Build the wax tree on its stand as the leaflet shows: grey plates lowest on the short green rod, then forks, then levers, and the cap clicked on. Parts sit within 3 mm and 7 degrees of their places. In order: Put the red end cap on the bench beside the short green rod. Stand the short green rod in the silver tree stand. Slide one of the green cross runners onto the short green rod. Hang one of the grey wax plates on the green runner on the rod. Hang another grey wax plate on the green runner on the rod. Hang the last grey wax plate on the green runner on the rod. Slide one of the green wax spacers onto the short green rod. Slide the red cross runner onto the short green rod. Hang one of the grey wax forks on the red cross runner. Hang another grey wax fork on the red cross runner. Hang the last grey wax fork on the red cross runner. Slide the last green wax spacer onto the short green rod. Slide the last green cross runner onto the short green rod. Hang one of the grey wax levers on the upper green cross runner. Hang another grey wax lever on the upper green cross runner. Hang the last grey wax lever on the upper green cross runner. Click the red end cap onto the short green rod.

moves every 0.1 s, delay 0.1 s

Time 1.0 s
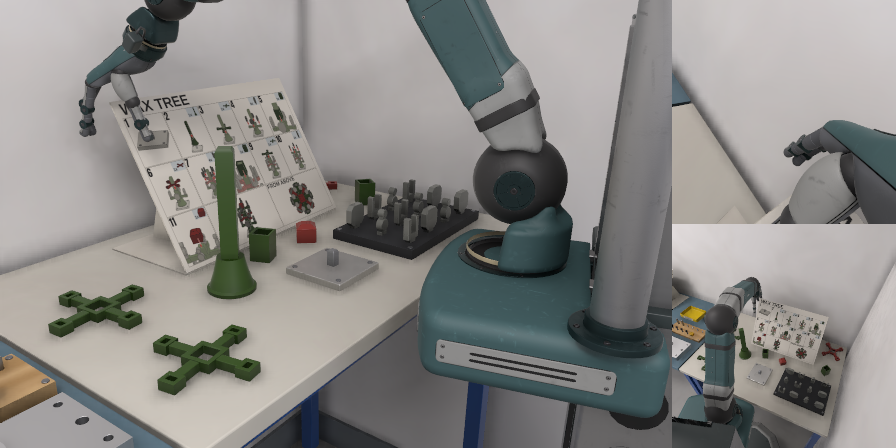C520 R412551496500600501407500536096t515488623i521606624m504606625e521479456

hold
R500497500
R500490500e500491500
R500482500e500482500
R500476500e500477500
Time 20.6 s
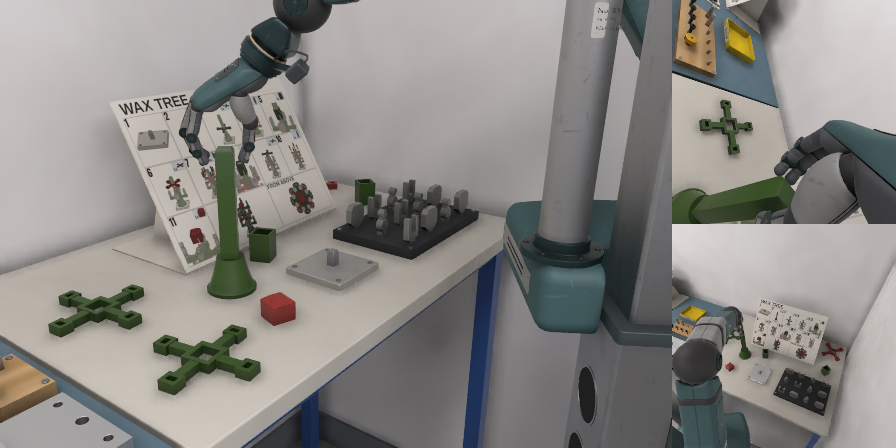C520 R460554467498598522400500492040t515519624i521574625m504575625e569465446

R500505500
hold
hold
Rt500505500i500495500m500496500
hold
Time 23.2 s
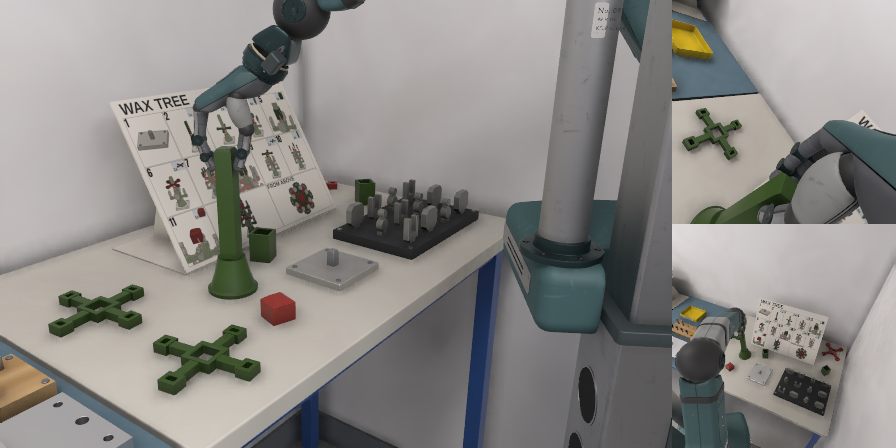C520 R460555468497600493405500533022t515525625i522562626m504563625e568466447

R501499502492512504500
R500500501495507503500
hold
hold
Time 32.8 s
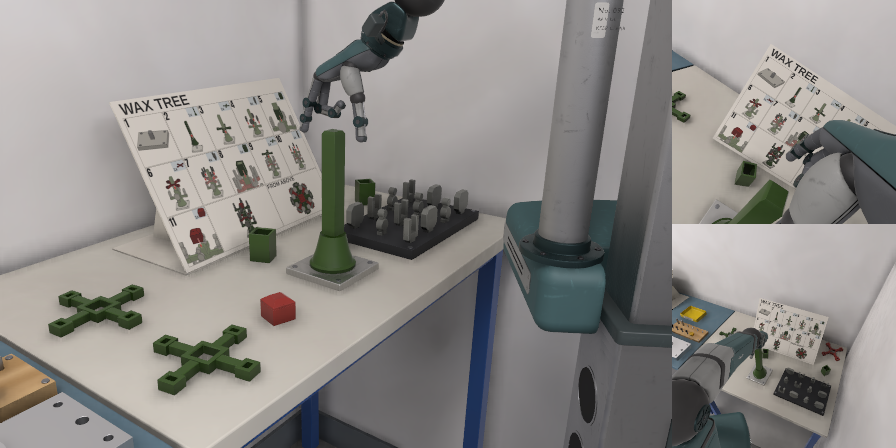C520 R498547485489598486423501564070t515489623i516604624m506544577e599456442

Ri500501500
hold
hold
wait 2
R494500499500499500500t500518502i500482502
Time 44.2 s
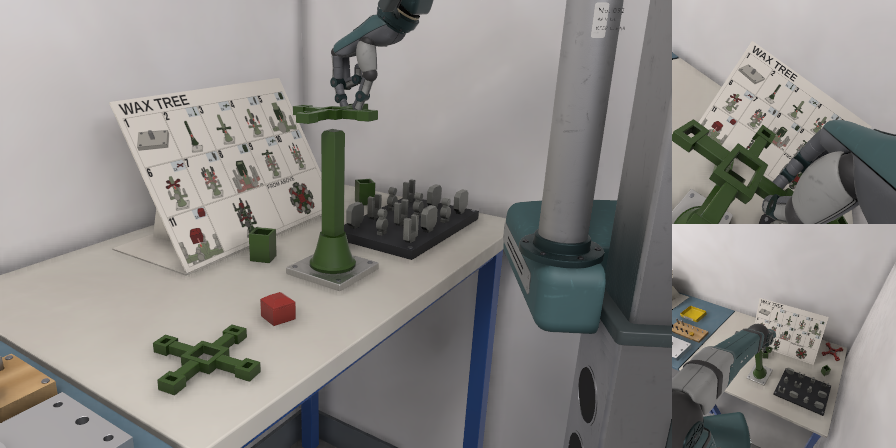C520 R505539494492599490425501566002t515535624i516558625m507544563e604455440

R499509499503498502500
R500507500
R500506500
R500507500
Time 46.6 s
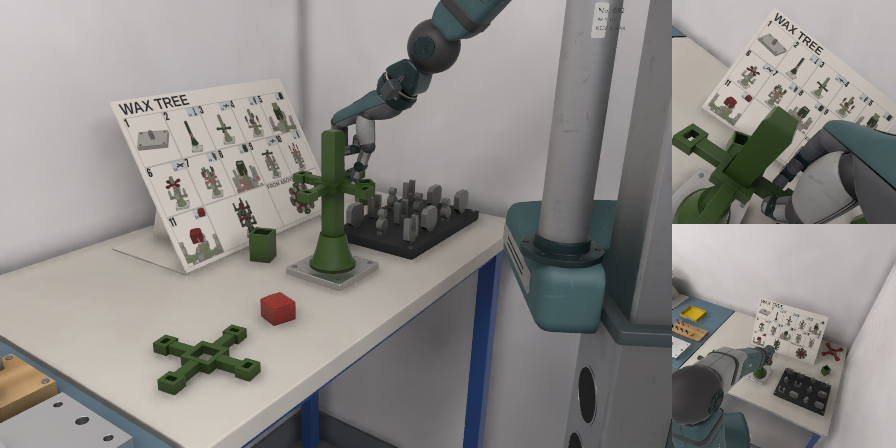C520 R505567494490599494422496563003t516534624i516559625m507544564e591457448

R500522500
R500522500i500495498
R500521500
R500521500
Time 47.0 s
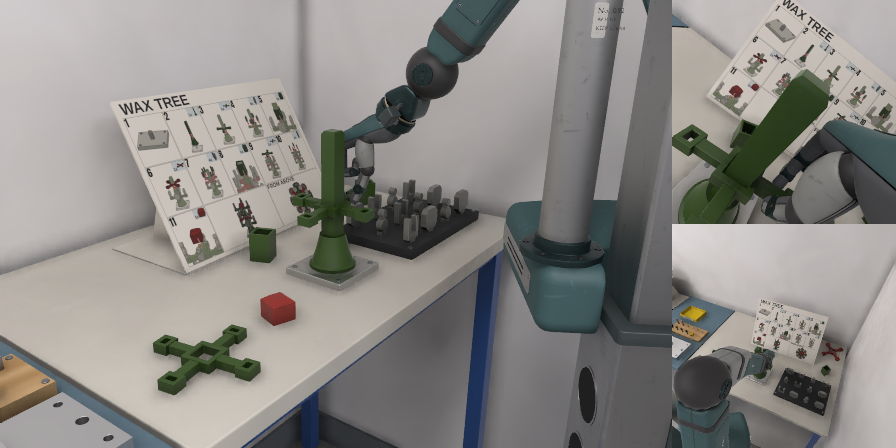C520 R505578494490599494422496563003t516534624i516559625m507544565e583460452

R500518499
R500514499
R500510500
R500506500
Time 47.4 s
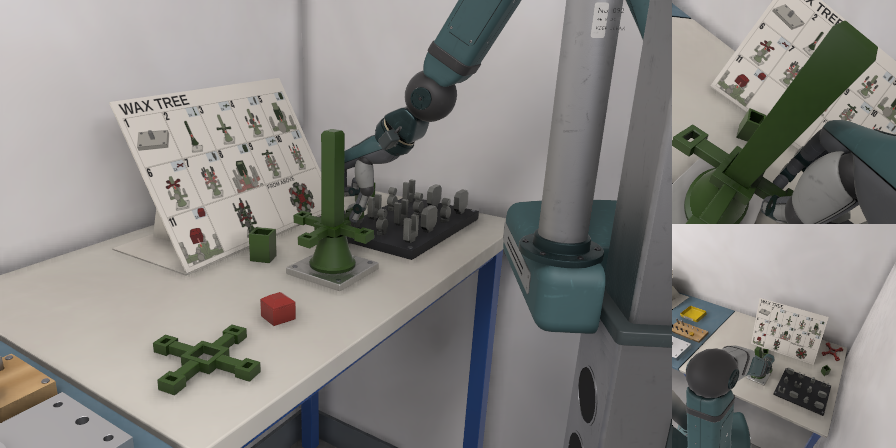C520 R505585494490599494422496563003t516534624i516559625m507544565e579462455

R500503500
hold
hold
hold
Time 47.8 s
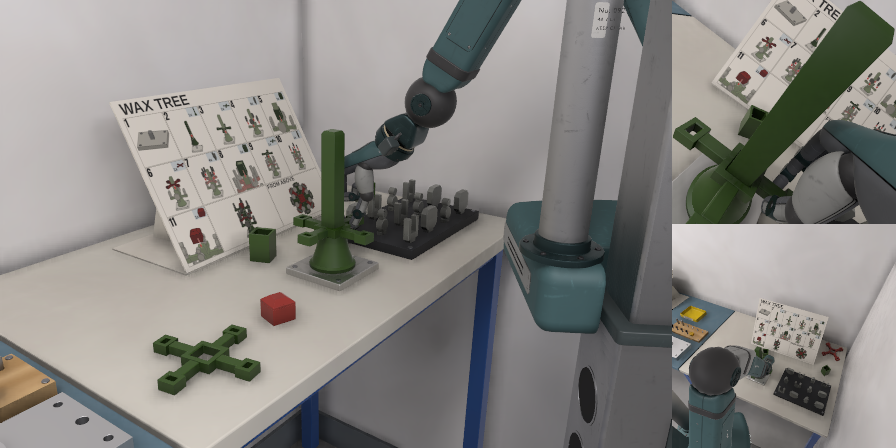C520 R505586494489599494422496563003t516534624i516559625m507544565e578463456

Rt500502500i500498500
Rt501500500i500499500
Rt500498500i500502500
Rt500496500i500504500
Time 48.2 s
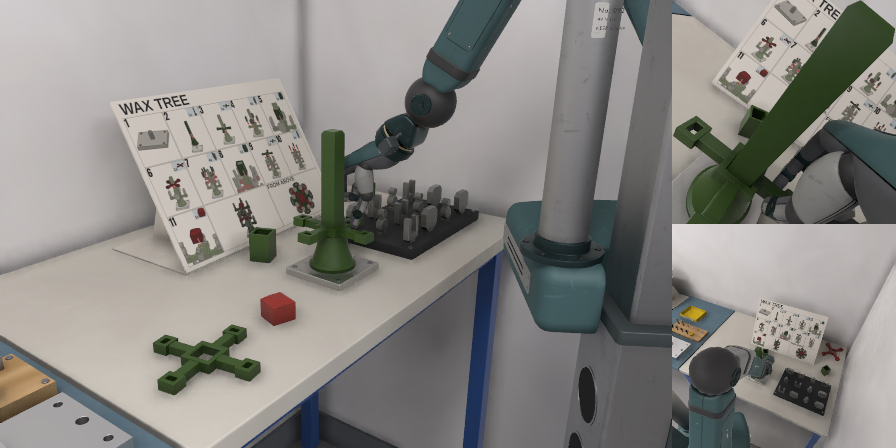C520 R505586494490599494422496563004t516533624i516560626m507544565e578463456

Rt500494500i500507500m500500502
Rm500498504
Rt500497500m500498504
Rm500498504
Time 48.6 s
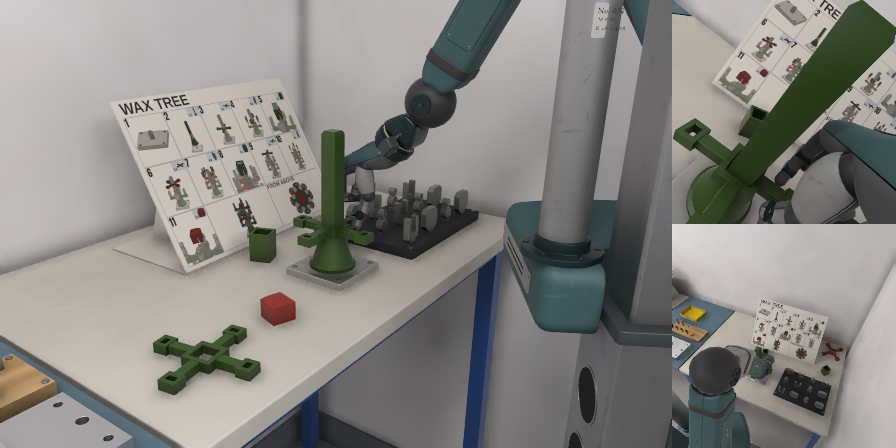C520 R505586494490599494422496563012t516527624i516566625m507543568e578463456

R501498500m500500502
R501496500m500500502
R500490500m500500502
R500483500m500500502
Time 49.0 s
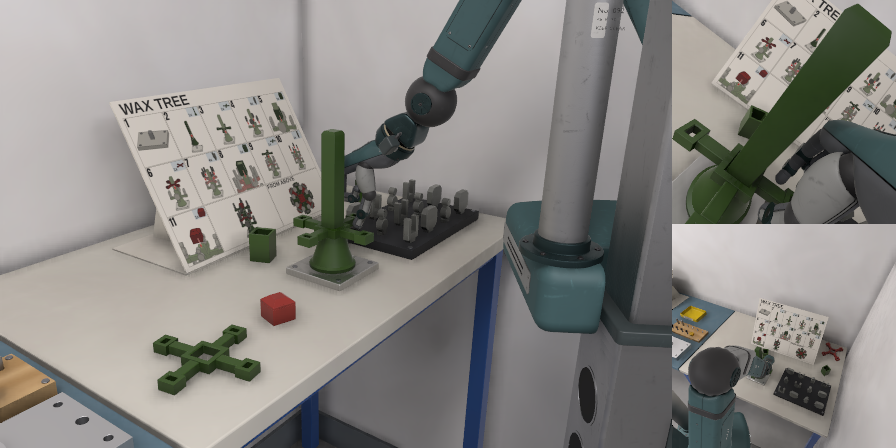C520 R505585494490599494423496563013t515527624i516567626m507542571e580462455

R504481505500500499500t500503499i500497499m499502502
R511484512501500496500t500505499i500495499m500502499
R522490523502499492500t500502500i500498500m500501501
R534495534503499488500t500503500i500497500m500500499
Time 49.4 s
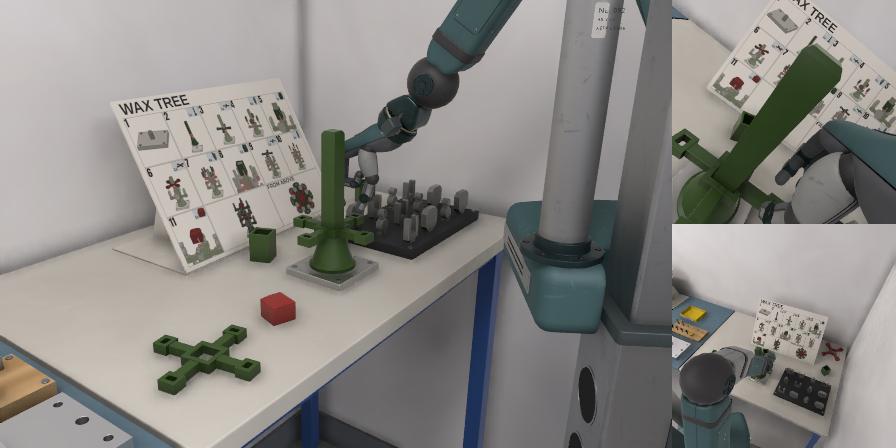C520 R508578497493600495422498563009t516530624i516564625m506544572e586460453

R544499540502499485500t500503500i500497500m500500497
R552500542501498484500t499498500i499501500m500500502
R553500539500497484500m500500502
R551501534499497486500t500497501
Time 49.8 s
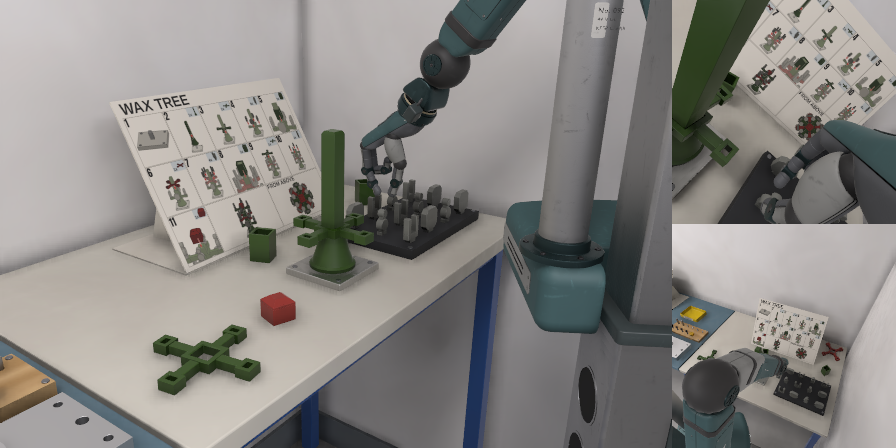C520 R526577512513599498422512561007t515531624i515563625m507543572e590459456

R541507526499497489500m500500501
R529517517499498493500
R517524509499499496500
R508526504
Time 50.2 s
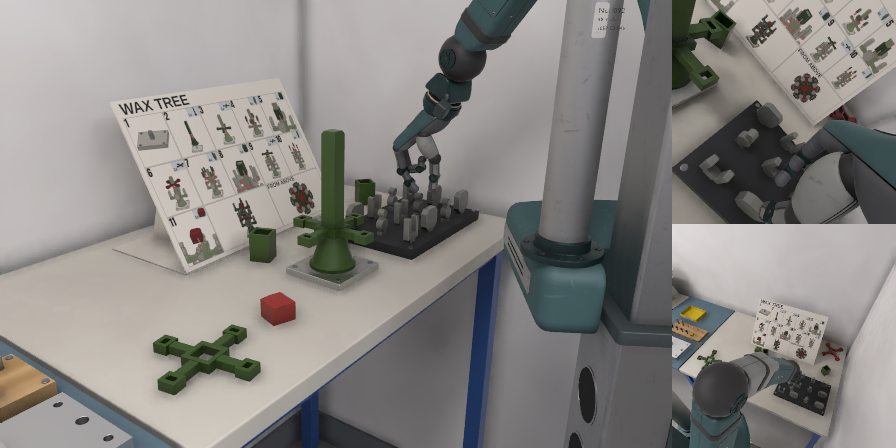C520 R541582521526596497422523558010t515529625i515565625m507543574e589461462

R504523502
R502517501
R501512501
R500507500
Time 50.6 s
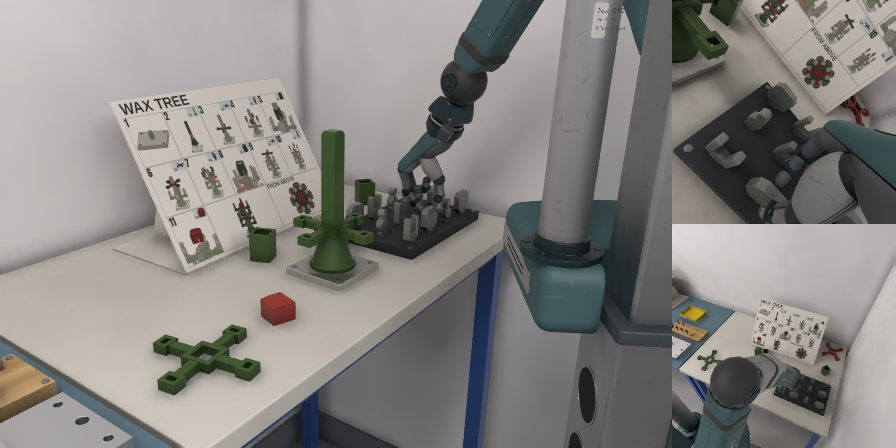C520 R542590522527596496422524558010t515529625i515565625m507543574e586463467

R500504500
hold
hold
hold
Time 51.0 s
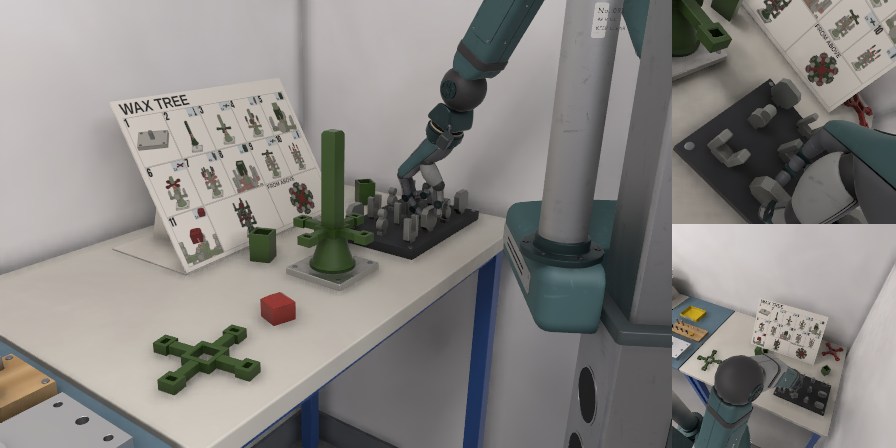C520 R542592522527596497422524558010t515529625i515565625m507543574e585464467

R500499500
R500498500t500506499i501496500
hold
Rt500506500i501496500
Ri500496500
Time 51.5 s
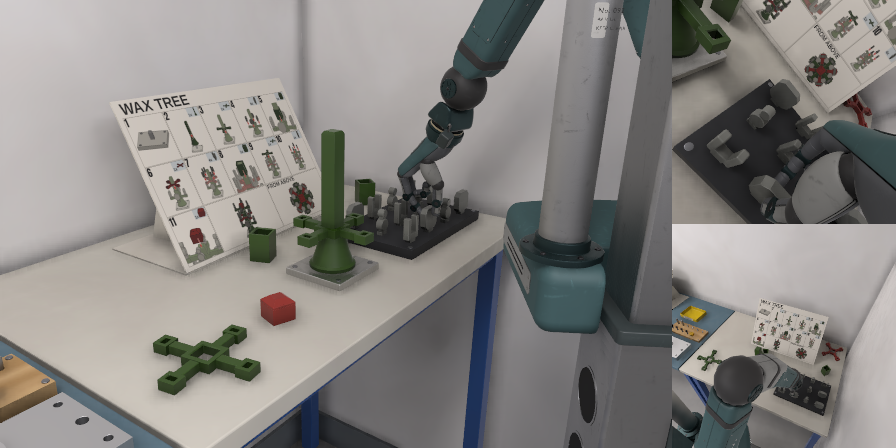C520 R542591522527596497422524558003t515534624i516561625m507543574e586464467

Rt500503500i500496500
Rt500501500i500499500
Rt500504499i500497499m500500499
Rt500505498i500496498m500500497
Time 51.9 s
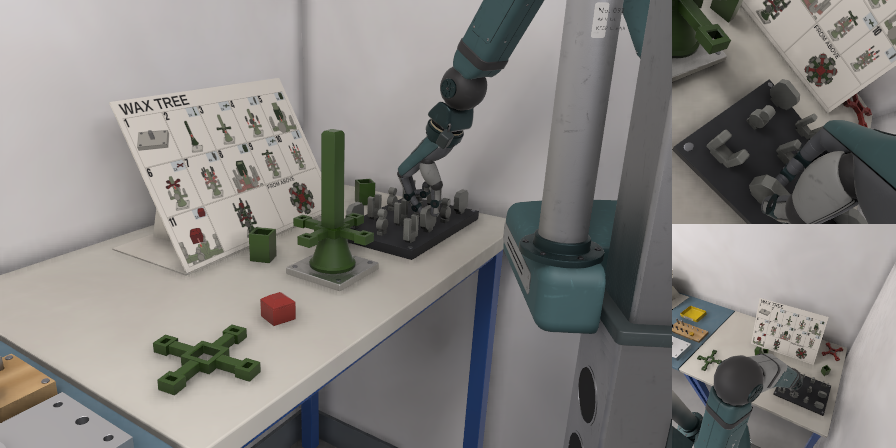C520 R542591522527596497422524558002t515535625i516560626m507543574e586464467

R500500499t500507498i500495498
R499498498500499500500i501495499m500500497
R498496497t500505499m500500497
R497496496500499500500m500500497
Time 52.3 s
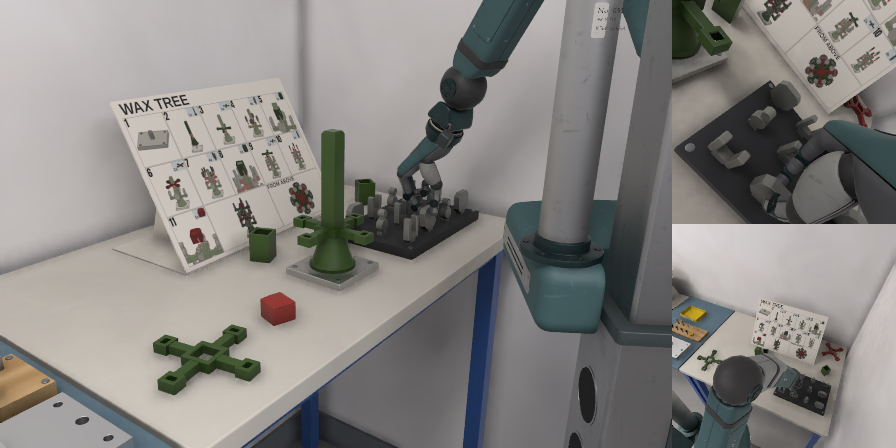C520 R542590521527596497422524557000t515536624i516560626m507543570e586463466

R497497495500498500500i501494498m500500497
R496498494
R496499494500498500500
R497499496
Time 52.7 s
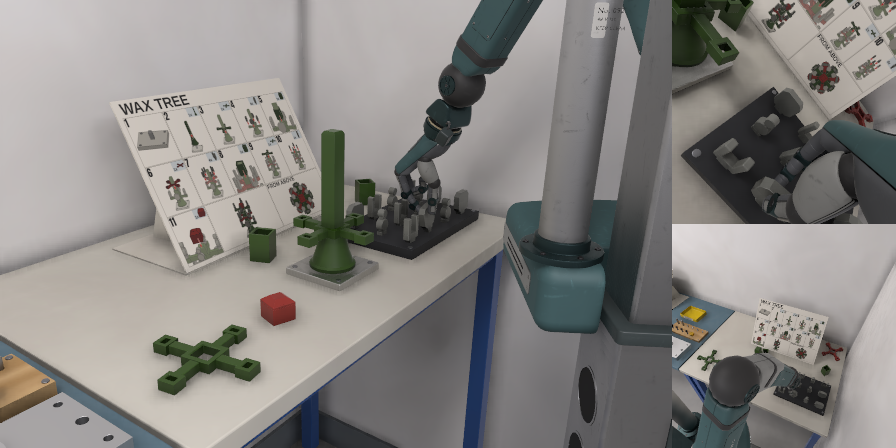C520 R540590519527596498420524556001t515535625i516559625m507543567e586463465

R499498499
R500496500m500501499
R500492500
R497484499499500500500
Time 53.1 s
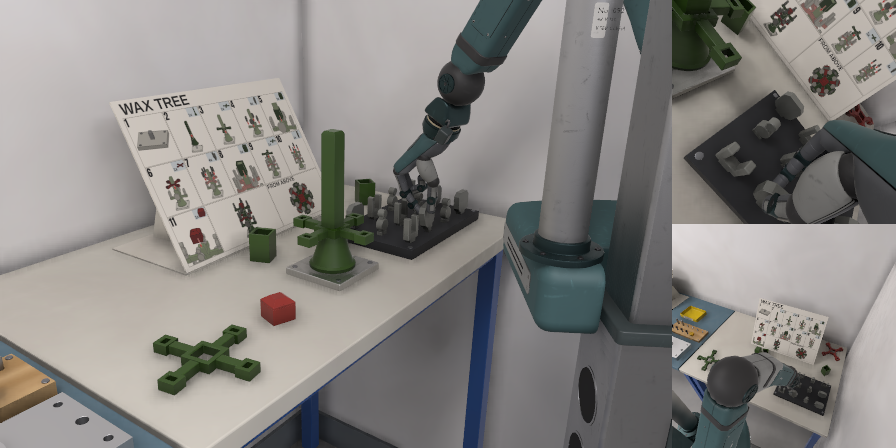C520 R540588519527596498420524555001t515535625i516559625m507544567e587462464

R492475499
R478463497498501502500
R463455494497502503500
R447460489495502504500
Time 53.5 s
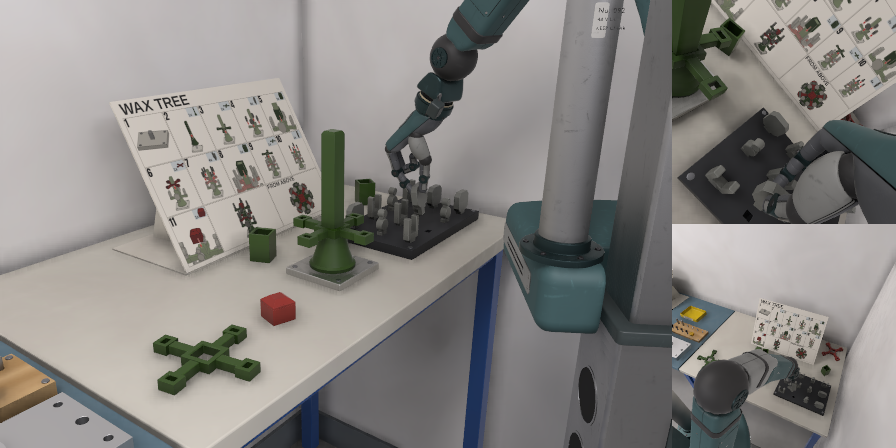C520 R534576518526597496420524556001t515536624i516559625m507544566e589460459

R437473483494503504500
R432487477494503504500
R431496471494503504500
R434500467494502504500
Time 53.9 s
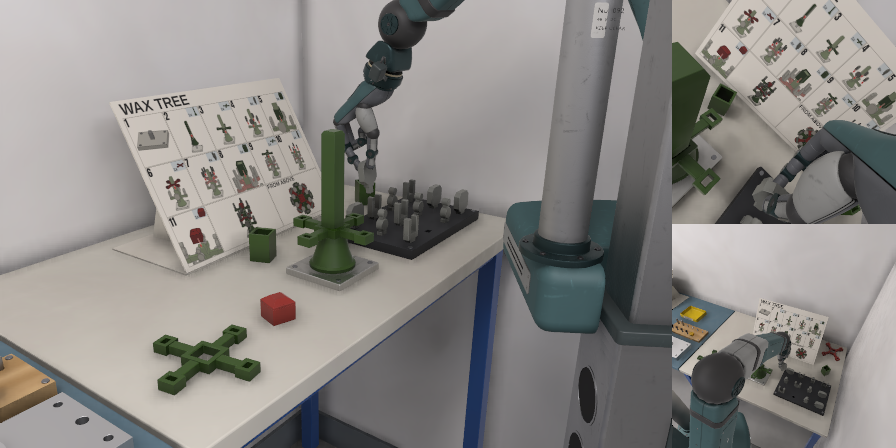C520 R508566510521597487421524556001t515536624i516559625m507544566e584461457

R440501466495502504500
R455502470496502503500t501506498i500496499
R470502478497501502500
R485505488
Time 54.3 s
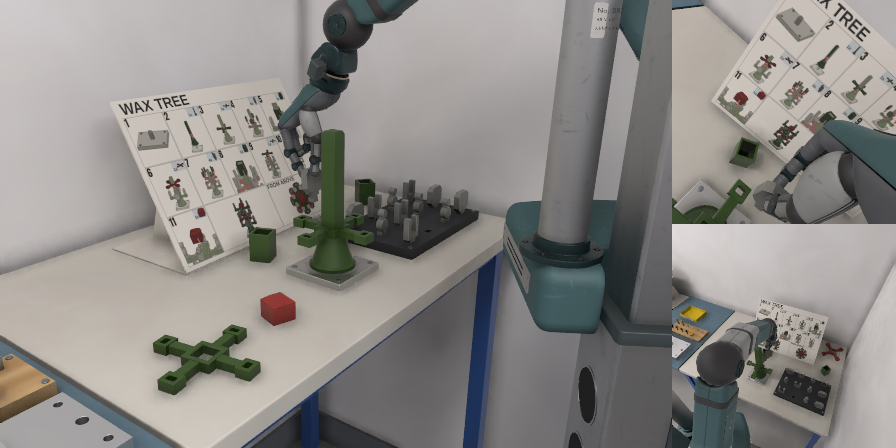C520 R486567497517597480422525557001t515536624i516559625m507544566e571467458

R494507495
R499508498
R500506499
hold
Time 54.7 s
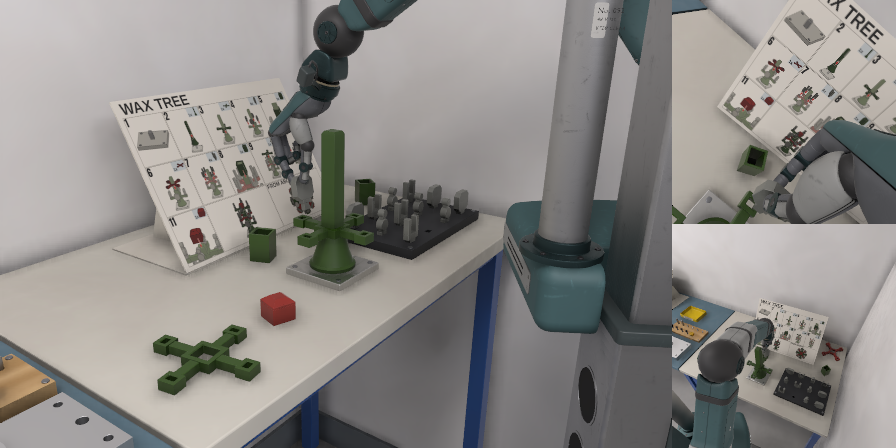C520 R485569496516597480422525557000t515537624i516560625m507544566e569467458

hold
hold
R496501500498501498500
R492502500496502495500
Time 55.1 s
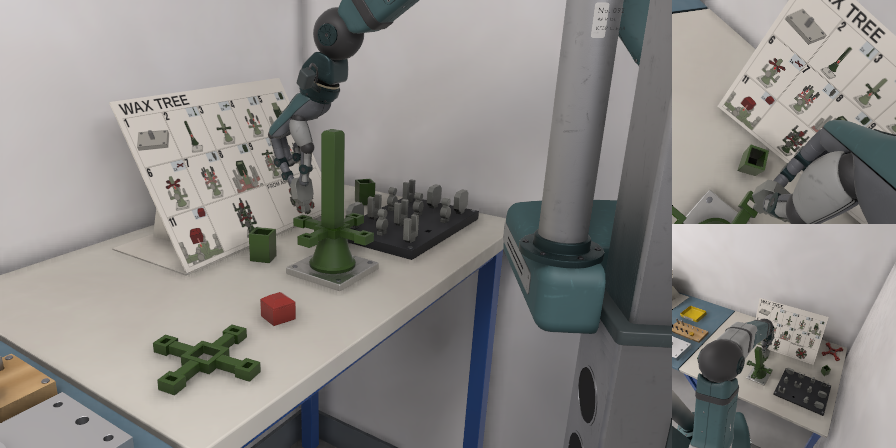C520 R484570496517596479422526557000t515537624i516560625m507544566e568468458

R493503500
R498503500499501498500
R501504499
R500506500500500500500
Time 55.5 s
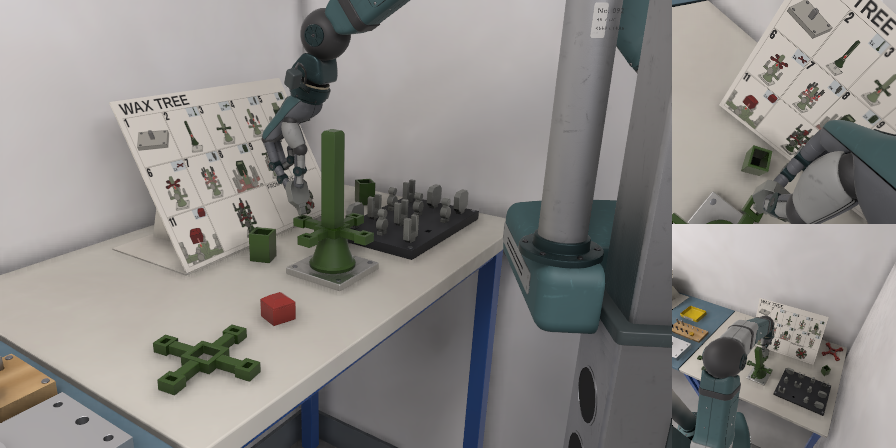C520 R483571496520595476424531557000t515537624i516560625m507544566e565470460

R499506500
R501505499
R503505497
R505506495
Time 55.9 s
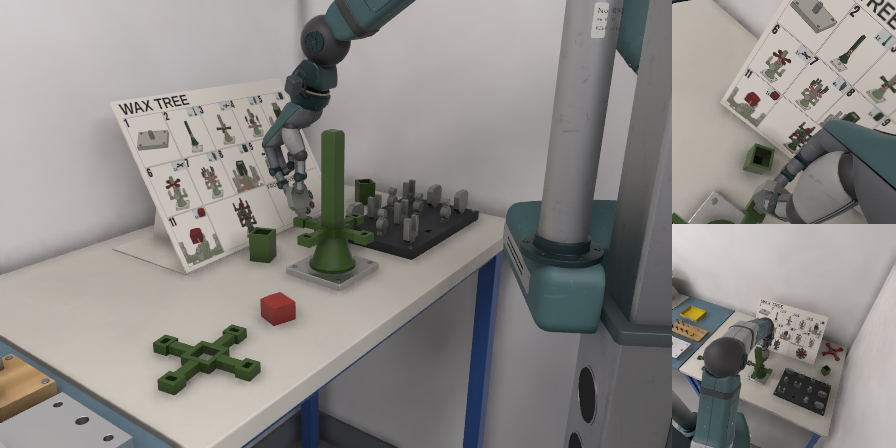C520 R483573495520595476424531557000t515537624i516560625m507544566e565471460

R506505494
R506502494500499500500
R504501496
hold
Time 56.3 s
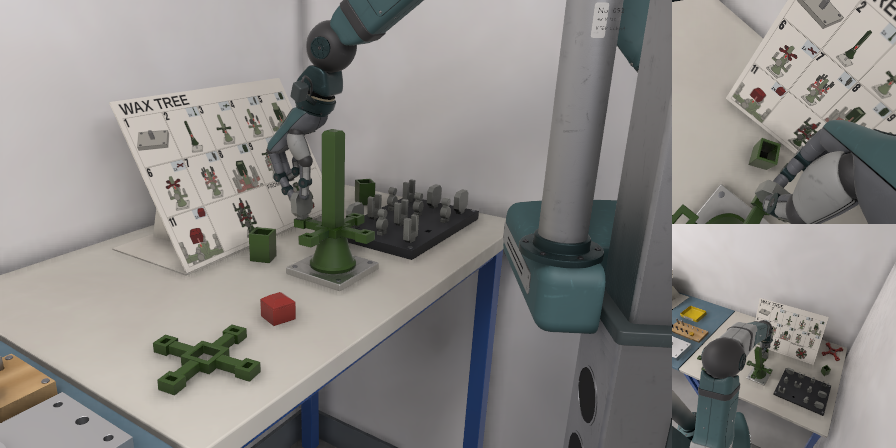C520 R485575493520595476423531557001t515536624i516560625m507544566e566470459

hold
R501500500
hold
hold
